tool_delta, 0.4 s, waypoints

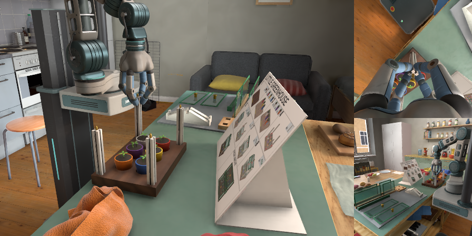R -127 264 889, 0 100 0, 95 0 -30, 12, tips 0 -15 156, 15 0 157, 0 15 157, -15 0 157. Base. Camera 1234, 0 35 94, 100 -1 0

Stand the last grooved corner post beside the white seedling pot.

R501499507500500500488t500518490i471500480m498470481r531500479 B500500500
